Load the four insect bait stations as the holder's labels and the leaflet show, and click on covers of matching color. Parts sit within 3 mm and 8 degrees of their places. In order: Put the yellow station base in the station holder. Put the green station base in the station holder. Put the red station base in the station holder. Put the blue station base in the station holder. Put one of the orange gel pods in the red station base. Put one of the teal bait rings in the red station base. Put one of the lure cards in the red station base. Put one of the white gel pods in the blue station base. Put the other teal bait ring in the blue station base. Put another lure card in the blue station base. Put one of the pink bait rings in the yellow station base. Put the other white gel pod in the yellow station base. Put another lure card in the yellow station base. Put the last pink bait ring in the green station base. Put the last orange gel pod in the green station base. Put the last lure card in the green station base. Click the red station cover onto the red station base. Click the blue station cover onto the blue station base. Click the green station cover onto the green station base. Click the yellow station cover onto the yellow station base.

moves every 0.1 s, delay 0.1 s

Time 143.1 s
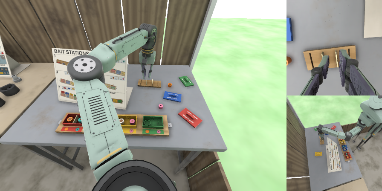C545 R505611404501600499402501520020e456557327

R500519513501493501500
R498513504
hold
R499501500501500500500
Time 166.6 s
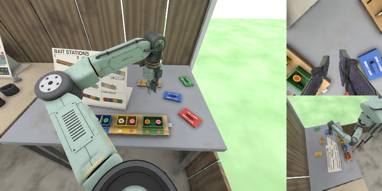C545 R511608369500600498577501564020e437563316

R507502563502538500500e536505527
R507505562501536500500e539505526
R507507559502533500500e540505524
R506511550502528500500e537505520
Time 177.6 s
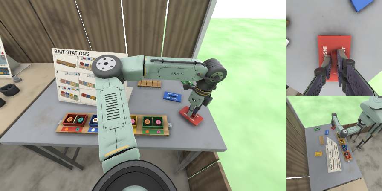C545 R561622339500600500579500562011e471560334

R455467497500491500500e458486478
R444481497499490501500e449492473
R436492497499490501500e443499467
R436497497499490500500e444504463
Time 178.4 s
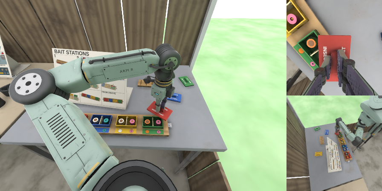C545 R515608337501600501558499581011e432557309

R435500497499488501500e462511447
R435500497500488501500e468511446
R437500496500489501500e473513447
R435501496500488501500e478509445
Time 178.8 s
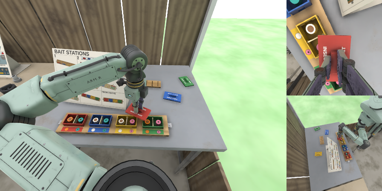C545 R489608335500600501544499590011e416561287

R436500497500488500500e485494442
R436500497500488501500e490492446
R436499496500489501500e493500453
R436500496500489500500e495508461
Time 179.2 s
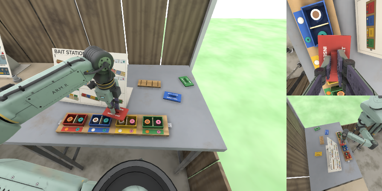C545 R462608334500600501528499596011e409562264

R436501497500489500500e497506465
R437501497500490501500e502490468
R438502497500491501500e503489472
R439503497500491501500e502495479
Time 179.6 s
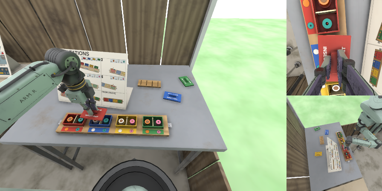C545 R436609332501600500514500599011e408563249

R447507497500492501500e500505486
R458511498500494501500e499508491
R475515499500496501500e499508495
R490516500
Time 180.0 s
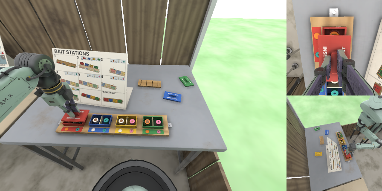C545 R416612331501600500503500600011e408563242

R499511501
hold
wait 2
R500501500
R498503500501500501500
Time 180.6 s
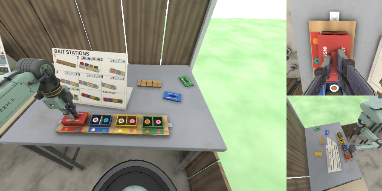C545 R415615331500600500503500600011e408565241

R496504500501500502500
R496504501
R498503501500500501500
R499503501
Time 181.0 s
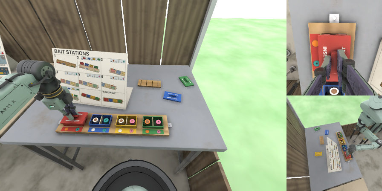C545 R414617331498600501503499600011e408566241

R500504500
R500505500
R500506500
hold
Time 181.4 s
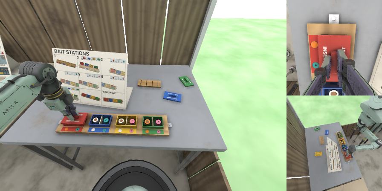C545 R413618331497600501503499600011e408567241

hold
hold
hold
R501505500
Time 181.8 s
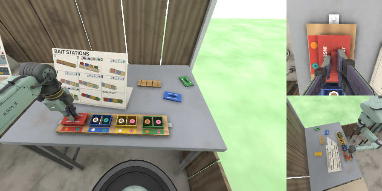C545 R413619331498600501503499600011e408567241

R501508500
R501510500
R501512500
R501512500
R502512500
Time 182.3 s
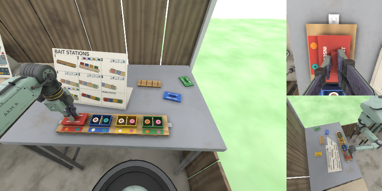C545 R413619331498600501503499600011e407568241

hold
hold
R502507500
R502503500
R502501500
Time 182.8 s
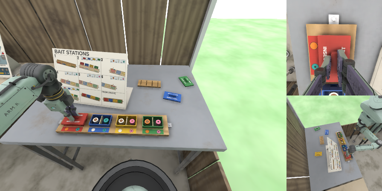C545 R413619332498600501503499600011e407568241

R502499500
hold
hold
hold
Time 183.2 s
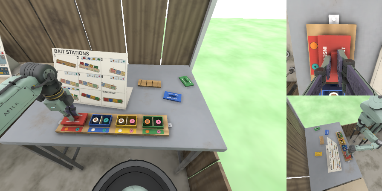C545 R413619331497600501503499600011e408568241

R500500500500500500500
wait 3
R500500500500500500513
hold
hold
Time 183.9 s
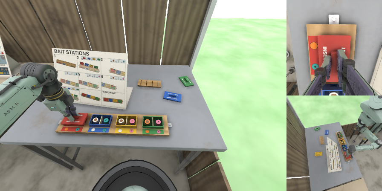C545 R413619331497600501503499600012e408568241

hold
hold
hold
R500495500
R501484500499500499500
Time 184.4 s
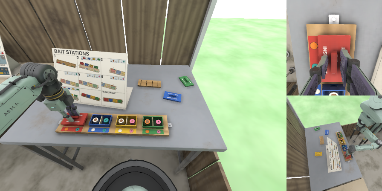C545 R413619331497600501503499600024e408568241

R510475502499501499504
R530475506e502484512
R550481510500503500500e502484518
R560490512500503500500e502487524
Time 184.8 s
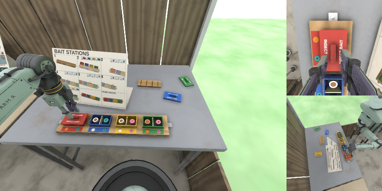C545 R418611332498600500503500600028e408564243

R563496513500503500500e502490529
R563499513500503499500e503491533
R565500512500504499500e505490537
R564500512500504499500e507490540
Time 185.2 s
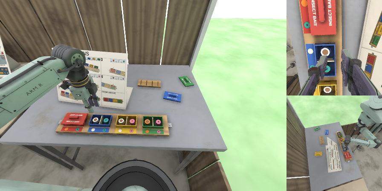C545 R443608337497600501508500600028e409559255

R563500512500504499500e510490543
R564500512500504498500e513490546
R564501514500504499500e517491550
R561500519500504499500e522491553
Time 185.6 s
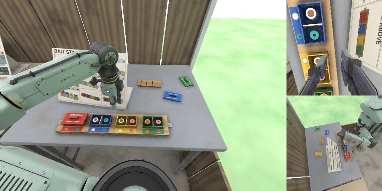C545 R469608342498600501514500599028e413554272

R559500525500504499500e528491555
R559500529500504498500e532493555
R558500531500504499500e535498554
R557500531501504499500e537513556
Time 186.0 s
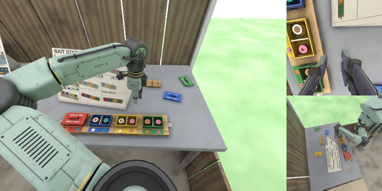C545 R491608350498600500519500598028e425550295

R557500531501503499500
R556501530500503499500
R557501530501503499500
R557503530501504499500e551503536
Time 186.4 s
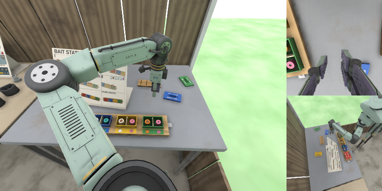C545 R518608364499600500524501597028e441554317

R553507529e549503530
R544511524501502500500e542506523
R533515518501502500500e531510517
R517517510e515509509
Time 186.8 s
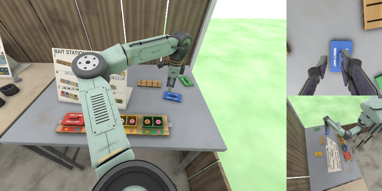C545 R539610375499600499528501596028e462556330

R506516505501501499500
hold
hold
R499500500
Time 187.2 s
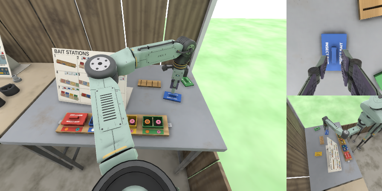C545 R544616377500600500529500596028e466559332

hold
hold
R501509500
R501517500
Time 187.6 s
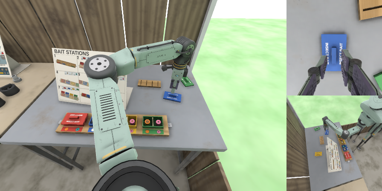C545 R544616377500600500529500596028e465559332

R501522500
R500521500
R500516500e499506501
R500511500e500501500
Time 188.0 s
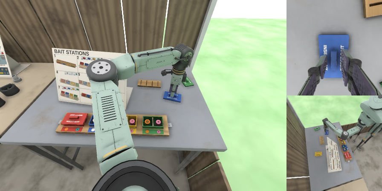C545 R544625377500600500529500596028e465563333

R500505500
hold
hold
R500500500500500500472
hold
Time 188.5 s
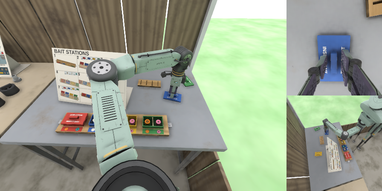C545 R544627377500600500529500596028e465563333

hold
hold
hold
hold
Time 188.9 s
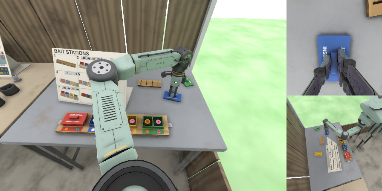C545 R544627377500600500529500596012e465563333

hold
hold
hold
hold
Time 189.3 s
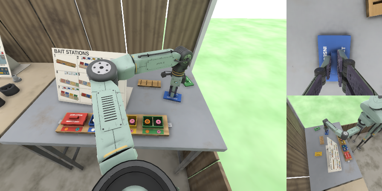C545 R544627377500600500529500596011e465563333

R500488500
R498474499
R487461492500498500500
R474459484500497500500e477477484
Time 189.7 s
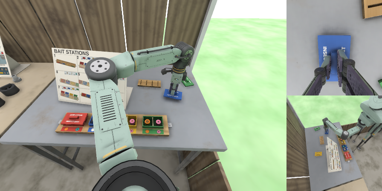C545 R543620377500600501529499596011e465561333

R461467475500497500500e463479476
R451479469499496500500e453486469
R445492465499496500500e449494464
R444498465499496500500e450498461
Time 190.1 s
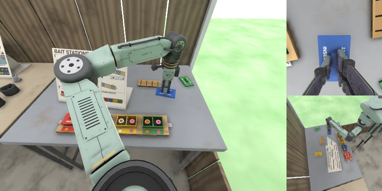C545 R527608367501600501524499597011e451554323

R445500463499495501500e452500457
R446500463498495501500e455502454
R446501463498495500500e458504450
R445501464499495500500e460506445
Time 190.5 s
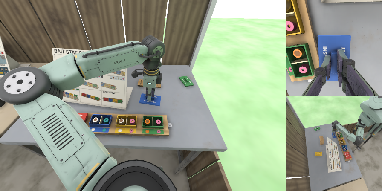C545 R505608352500600501518499598011e431553306

R444501467499496500500e464509443
R441501471499496501500e469512442
R437501477499496501500e474513441
R436501481499495500500e479514442
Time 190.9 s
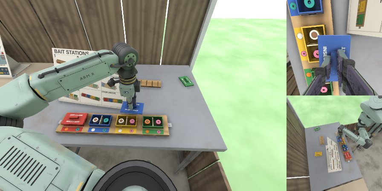C545 R481608339500600501512499599011e415557282

R438502484499496500500e484514446
R440504484499496501500e488515450
R447508486500497501500e493514458
R457511489500497501500e496513468
